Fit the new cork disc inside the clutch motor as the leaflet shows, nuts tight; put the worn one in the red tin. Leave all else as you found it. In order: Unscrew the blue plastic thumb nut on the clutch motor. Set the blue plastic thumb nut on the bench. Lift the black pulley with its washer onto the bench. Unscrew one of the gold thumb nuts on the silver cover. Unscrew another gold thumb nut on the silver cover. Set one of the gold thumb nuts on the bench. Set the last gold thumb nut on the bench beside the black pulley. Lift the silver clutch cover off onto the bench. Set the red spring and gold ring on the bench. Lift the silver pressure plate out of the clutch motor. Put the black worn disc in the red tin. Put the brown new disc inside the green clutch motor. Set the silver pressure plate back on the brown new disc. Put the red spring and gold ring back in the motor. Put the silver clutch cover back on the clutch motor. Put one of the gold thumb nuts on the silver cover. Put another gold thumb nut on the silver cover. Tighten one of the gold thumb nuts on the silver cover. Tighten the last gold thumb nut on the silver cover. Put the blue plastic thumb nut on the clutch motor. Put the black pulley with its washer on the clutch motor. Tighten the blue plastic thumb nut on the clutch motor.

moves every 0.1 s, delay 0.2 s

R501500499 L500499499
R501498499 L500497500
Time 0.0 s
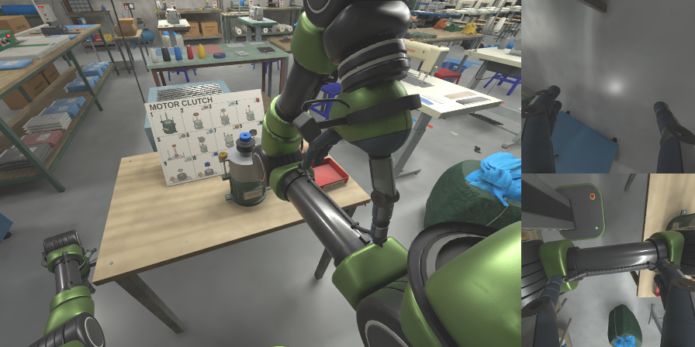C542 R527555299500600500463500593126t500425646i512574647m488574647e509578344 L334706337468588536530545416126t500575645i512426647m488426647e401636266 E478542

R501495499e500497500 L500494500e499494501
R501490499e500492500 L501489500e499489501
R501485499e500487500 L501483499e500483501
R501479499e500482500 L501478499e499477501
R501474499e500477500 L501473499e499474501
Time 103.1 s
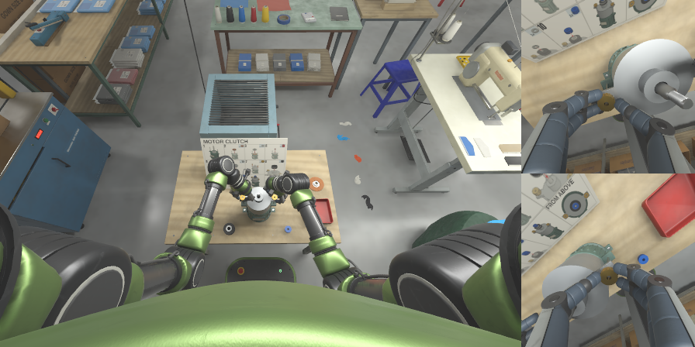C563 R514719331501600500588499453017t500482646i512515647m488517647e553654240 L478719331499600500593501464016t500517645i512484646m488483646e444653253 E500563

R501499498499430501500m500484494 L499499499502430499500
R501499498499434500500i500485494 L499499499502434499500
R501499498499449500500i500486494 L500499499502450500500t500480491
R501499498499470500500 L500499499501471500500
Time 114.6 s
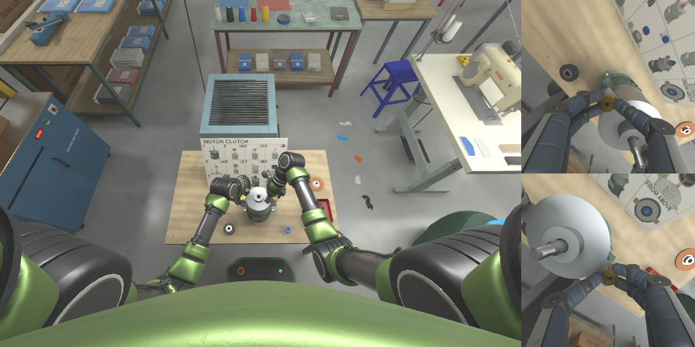C563 R514719330500600500572500570013t500484645i512514646m488515647e548652259 L478719331500600500563500577013t500516645i512486646m488485646e439653236 E500563

Rt500503499i500498499m500498499 L501499499500501500500t500497499i500502499m500502499
R500499499500507500500t500499500i500501500m500501500 L501498499500507500500t500501500i500499500m500499500
R500499499500526500500t500498500i500502500m500502500 L501498498500526500500t500502500i500498500m500498500
R500498500500546500500t500497500i500503500m500503500 L501498498500545500500t500503500i500497500m500497500
R501498500500561500500t500495500i500506500m500505500 L501498498500561500500t500505500i500494500m500494500
R500498500501568500500t500493500i500508500m500505500 L501498499500568500500t500506500
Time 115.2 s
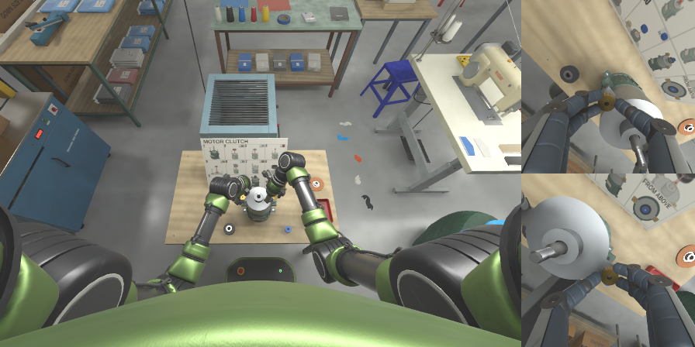C563 R514719330500600500577500563017t500482646i512516647m488518647e549652259 L478719331500600500570500572017t500518645i512484647m488484646e440653236 E500563

R500499499501571500500i500506500 L501498500500572500500i500496500m500496500
R499499499501571500500t500498500i500503500 L501498500500572499500t500502500
R500499500501569501500 L500498500499570499500
R500499500502566501500t500502500i500498500m500497500 L500499499499566500500t500499500i500502500m500501500
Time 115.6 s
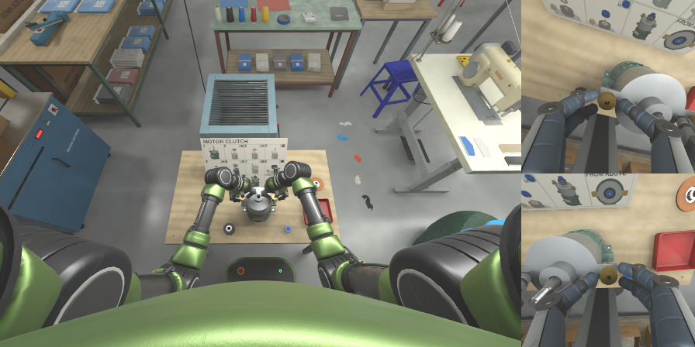C563 R514719331501600499600499496030t500475646i512523647m488522647e552654247 L478719331499600500600501507029t500524645i512478647m488478646e442654245 E500563

R499500500502549501500t500506500i500495500m500494500 L500500499499549500500t500496500i500505500m500505500
R498500500502528501500 L500501498499528500500
R499500499t500506500i500495500m500494500 Lt500496500i500505500m500505500
R500500499500502500500t500506500i500495500m500497500 Lt500496500i500505500m500505500
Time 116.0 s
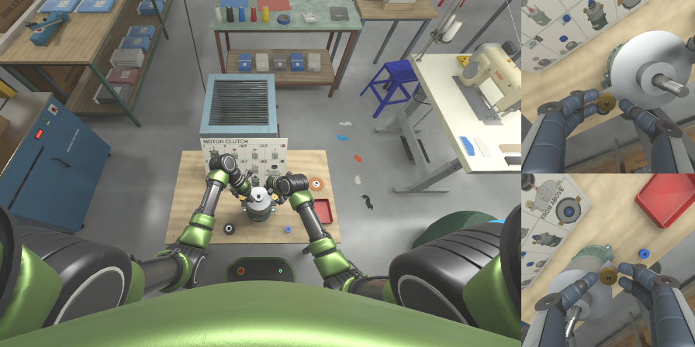C563 R514719331501600499570499429027t500477646i512522647m488521647e554653238 L479719331500600501578501437027t500523645i512479647m488479646e445653258 E500563

R500500498500485500500t500506500i500495500m500499499 L500500499500485500500t500496500i500505500m500499500
R500500498500465500500t500501500i500495500 L500500500500465500500t500496500i500500499m500499500
R500500498500446500500t500505498i500497499m500495498 L500500500500446500500t500496501i500499500
R500500498500435500500t500513494i500492496m500488496 L500499500500435500500t500494498i500506498m500507498
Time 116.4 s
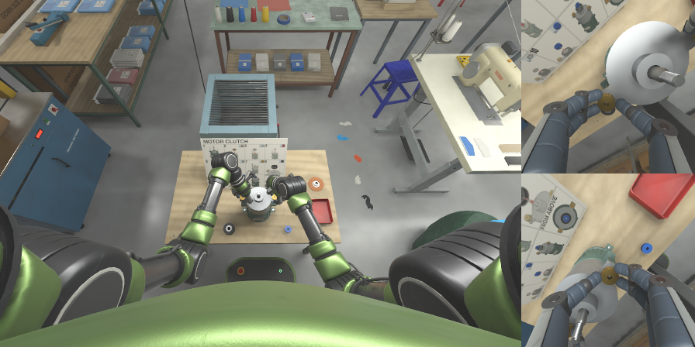C563 R514719331500600500566500425017t500483646i512517647m488517647e555653237 L478719331500600500574500432018t500518645i512484647m488482647e446652259 E500563

R499500498500430500500t500521490i500487494m500484494 L500499499501429500500t500487494i500513496m500513496
R499499498499428501500t500523489i500486494m500484494 L500499499501427500500t500480489i500518493m500518493
R500499498499429501500m500484494 L500499499501428500500t500481490m500515494
R501499498499431501500t500521490 L500499499501431499500t500480491
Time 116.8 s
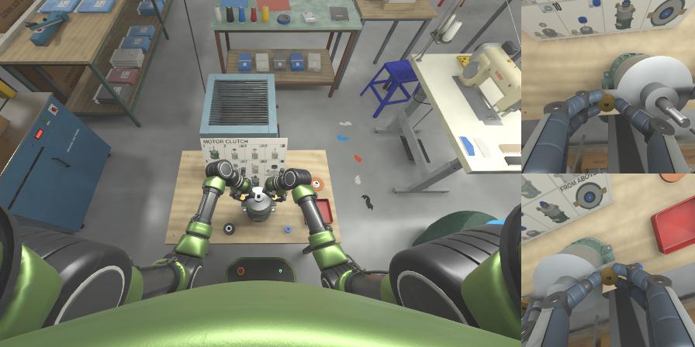C563 R514719331501600500598499481014t500484645i512514646m488515646e552654244 L478719331499600500600501492015t500516645i512486646m488484646e443653249 E500563

R501498498499440501500t500514494i500491496m500489496 L500498499502440499500t500487495i500510496m500509497
R501498499499460500500t500503499i500498499m500497499 L500498499502461499500t500497499i500502499m500502499
R501498499499487500500t500499500i500501500m500501500 L501498499502487499500t500501500i500499500m500499500
R500498500500519499500t500498500i500502500m500502500 L501498498501519500500t500502500i500498500m500498500
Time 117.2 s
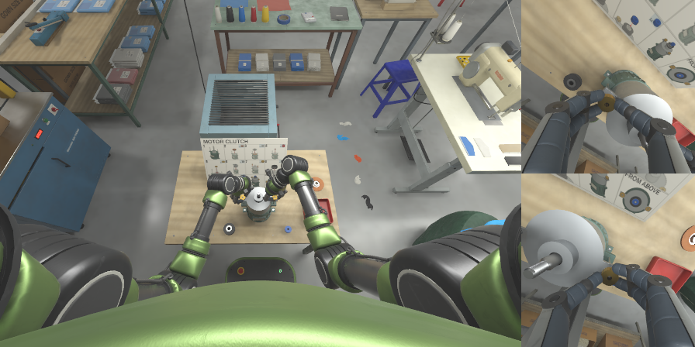C563 R514719330500600501583500556013t500484645i512514646m488515646e549653257 L478719331499600499576502565013t500516644i512487646m488485646e440653238 E500563

R500498500500544500500t500497500i500503500m500503500 L501498498500544500500t500503500i500497500m500497500
R500498500500561500500t500495500i500505500m500505500 L501498498500560500500t500505500i500493500m500495500
R500498499500569500500t500494500i500506500m500505500 L502498499500568499500t500505500i500493500m500495500
R500499499501571500500t500496500 L501498499500571499500t500505500
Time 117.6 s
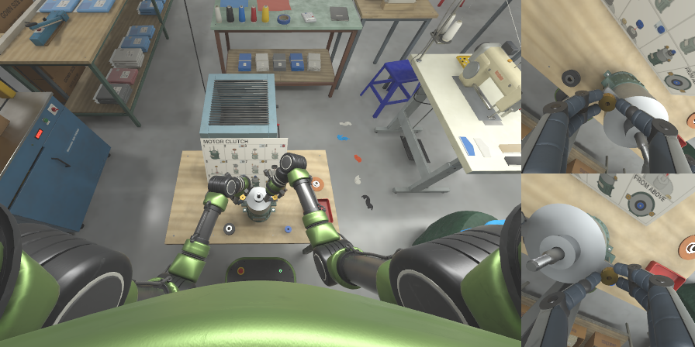C563 R514719331501600500586499552019t500481645i512516646m488518647e549653257 L478719331499600500579501561019t500519645i512484646m488483646e441653238 E500563

R500499500501571500500 L501498500500572499500t500502500m500498500
R500499500501569501500 L500498500500570499500
R499499500502566501500t500502500i500500501m500498500 L500499499500566500500i500501500m500501500
R499500500502549501500t500505500i500496501m500495500 L500500499499550500500t500496500i500504500m500504500
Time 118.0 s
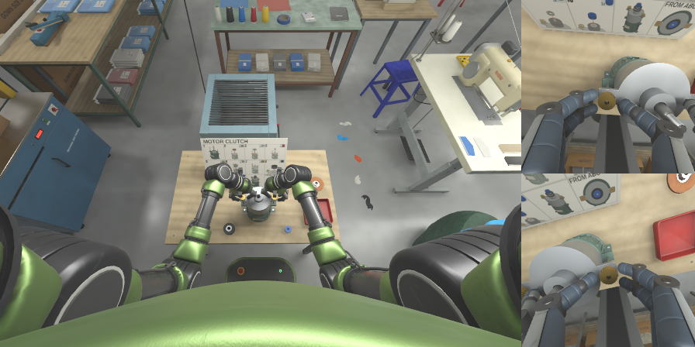C563 R514719331501600499597498475029t500476645i512522646m488523647e552654244 L478719331499600500599501487030t500525645i512477646m488478646e443653249 E500563

R499500499502528501500
R499500499t500505500i500494500m500495500 Lt500496500i500504500m500504500
R500500498500502500500t500505500i500494500m500495500 L500500499500501500500t500496500i500504500m500504500
R499500499500485499500t500505500i500494500m500495500 L500500499500485500500t500496500i500504500m500504500
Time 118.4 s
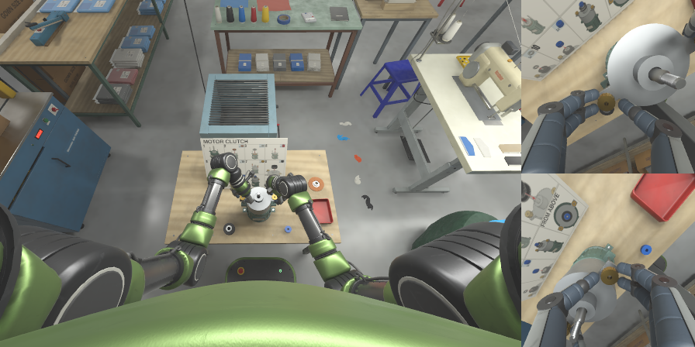C563 R514719331500600500565500424023t500480645i512520647m488519647e555653237 L478719330500600501573500432025t500522645i512480646m488481646e446652259 E500563

R500500499500465499500t500501500i500497500m500500499 L500500499500465500500t500496500i500504500m500499500
R500500499500446500500t500508497i500494497m500494498 L500500499500446500500t500496500i500504500
R500500498500435501500t500515493i500488494m500488495 L500500500500435500500t500498499i500502499m500503499
R499500498500430501500t500521490i500484493m500484494 L500500500501429500500t500490496i500508497m500510497
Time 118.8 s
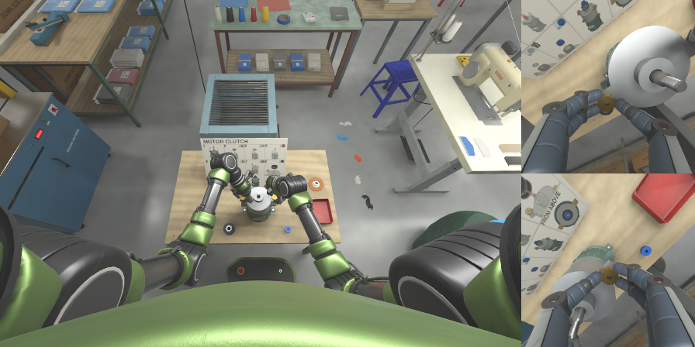C563 R514719331501600500573499432016t500483646i512516648m488517647e554653238 L479719331500600500581500441018t500518645i512484646m488482647e445653257 E500563

R500499498500427501500i500486494 L500500499501427500500t500483492i500513495m500515495
R500499498499428501500 L500499499501428499500t500481491i500515494m500515494
R501499498499431501500 L500499499501431499500t500481491
R501498498499440500500 L500499499502440499500m500514495
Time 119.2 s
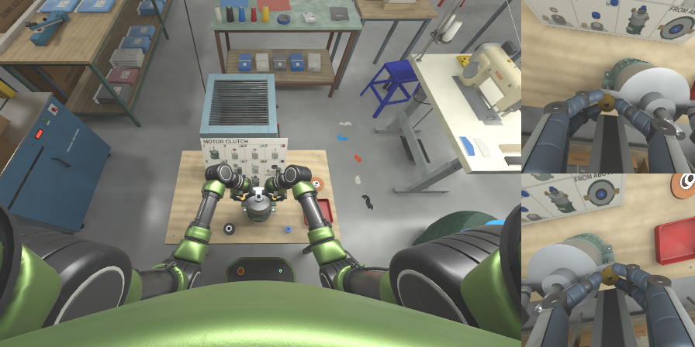C563 R514719331501600501600499501013t500484645i512514646m488515646e552653247 L478719331498600500599502513014t500517644i512486646m488485646e443654245 E500563

R501498499499460500500 L501499499502460499500
hold
R500499499499493500500
hold
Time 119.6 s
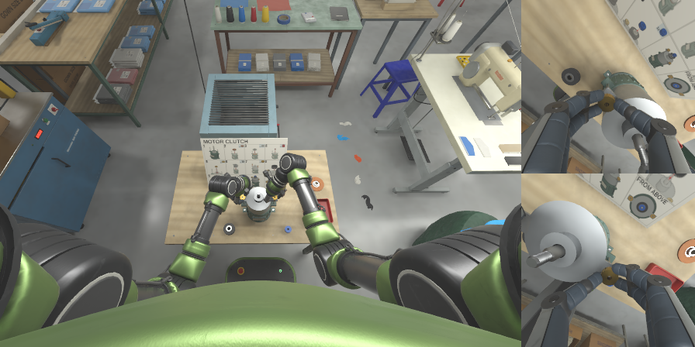C563 R514719330500600501576500565013t500484645i512514646m488515646e549652258 L478719331499600499568501574013t500516644i512486646m488485646e440653237 E500563

hold
R501499499500501500500t500517492i500487495m500486495 L501499499t500484493i500513495m500513495
R501499499500505500500t500508497i500494498m500494498 L501499499500504500500t500493497i500506498m500506498
R501498499500522500500t500499500i500501500m500501500 L501498498500522500500t500501500i500499500m500499500
